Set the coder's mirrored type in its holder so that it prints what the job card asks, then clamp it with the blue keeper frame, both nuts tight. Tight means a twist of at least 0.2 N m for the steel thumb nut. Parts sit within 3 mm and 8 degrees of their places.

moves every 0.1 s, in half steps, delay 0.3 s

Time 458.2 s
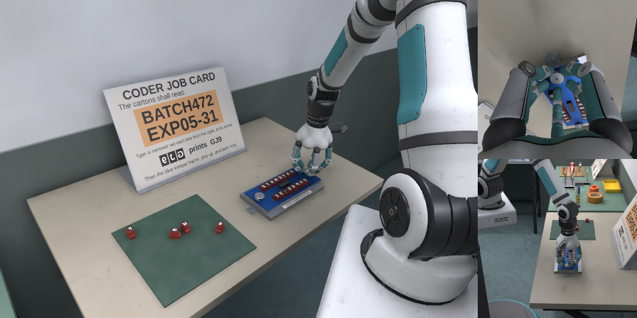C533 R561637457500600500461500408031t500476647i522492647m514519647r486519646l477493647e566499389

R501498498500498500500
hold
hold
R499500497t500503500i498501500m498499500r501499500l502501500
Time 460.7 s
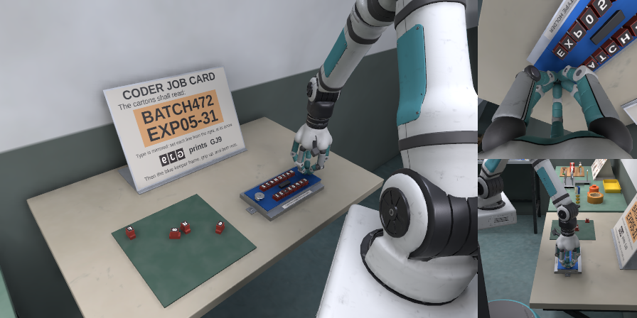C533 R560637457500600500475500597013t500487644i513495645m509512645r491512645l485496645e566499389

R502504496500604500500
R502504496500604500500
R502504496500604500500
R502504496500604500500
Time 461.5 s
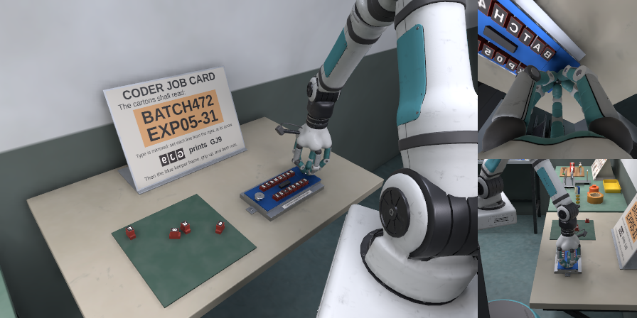C533 R561637457500600500596500527013t500487644i513495645m510512645r491512645l485496645e566499389

R502504496499604502500
R502504496499604502500
R499504497500604500500
R499504497498594499500
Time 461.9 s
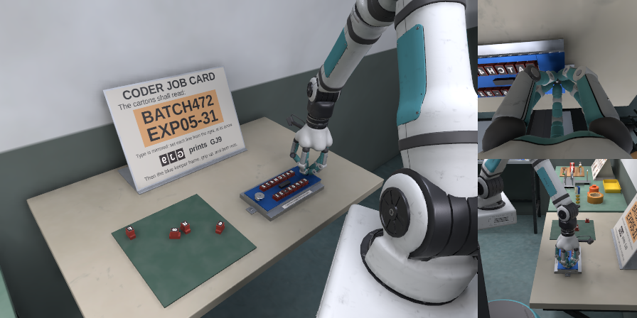C533 R561637457500600500588500452013t500487644i514495645m510512645r491512645l485496645e566499389

R499504497500558500500
R499504497500520500500
hold
hold
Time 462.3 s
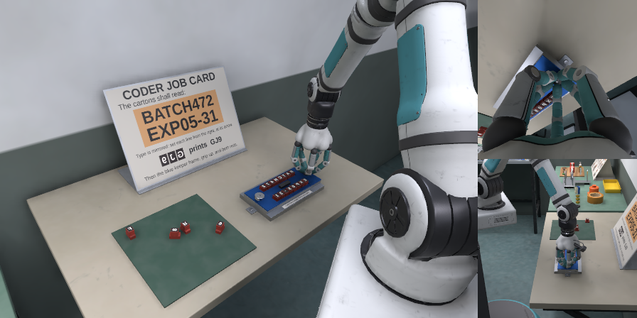C533 R561637457500600500536500407013t500487644i514495645m509512645r491512645l485496645e566499389

R499500497t500522484i469511473m480474473r520473474l533510472
R499496497t500514490i478508482m485481482r514481483l524507482
R499490497t500500499i495502496m496496496r504495496l506501496
R499486497500492500500t500490502i508498501m504506501r496506501l494497501
R499484497500456500500t500489503i509498502m505508502r495508502l492497501
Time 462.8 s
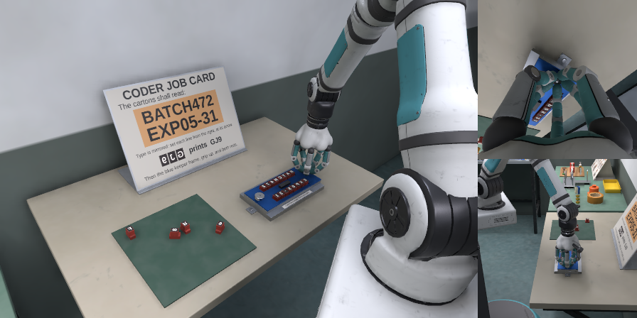C533 R561637457500600500532500405013t500487644i514495645m509512645r491512645l485496645e566499389

R501488498500418500500t500490503i510498503m505509503l491497502
R501498498500400500500t500497501i505499502m503504502r497504502l496499502
R501500498500396500500i501500500m501501500r499501501l499500501
R501500498500396500500
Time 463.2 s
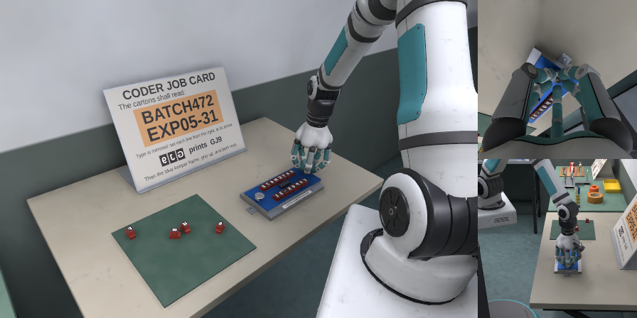C533 R560635457500600500552500415027t500478646i520493646m513517646r488517645l480493646e566498388

R501500498500396500500
R501500498500396500500
R501498498500396500500
R501498498500398500500
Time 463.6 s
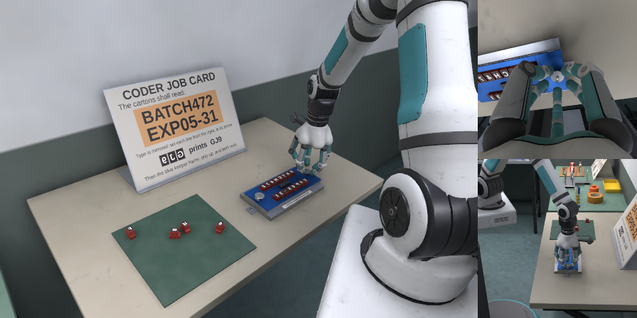C533 R561636457500600500597500475031t500476647i522493646m514519646r486520647l477493647e566498388

R501498498500398500500
R501498498500396500500
R501498498500396500500
R501498498500396500500
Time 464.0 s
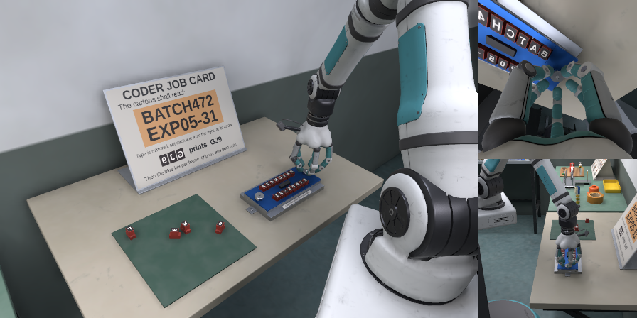C533 R561636457500600500587500550031t500476647i522493646m514519646r486519647l477493647e566498388

R499498497500396500500
R499498497500396500500
R500500500500396500500
R500500500500396500500
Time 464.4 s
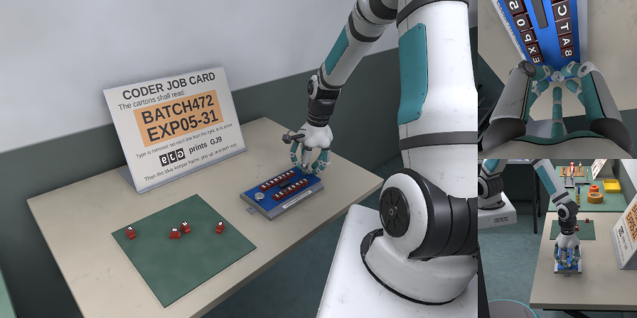C533 R561636457500600500526500596031t500476647i522493646m514519646r486519647l477493647e566498388

R501498498500398500500
R501498498500398500500
R501498498500396500500
R499498497500396500500
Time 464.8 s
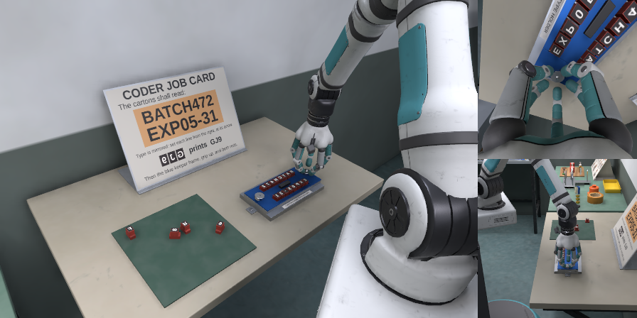C533 R561636457500600500451500587031t500476647i522493646m514519646r486519647l477493647e566498388

R499498497501396498500
R501498498501396498500
R501500498500396500500
R501500498500396500500
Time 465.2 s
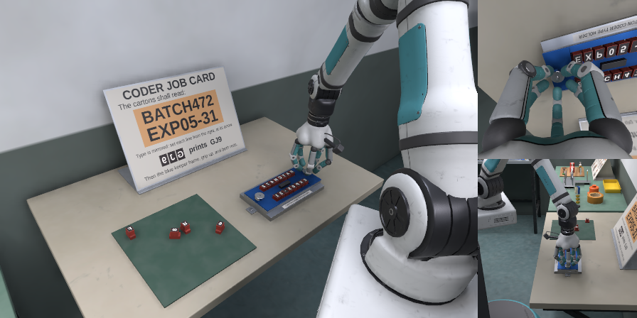C533 R561636457500600500404500529031t500476647i522493646m514519646r486519647l477493647e566498388

R501502498500396500500
R501504498500396500500
R501506498500398500500
R499506497500398500500
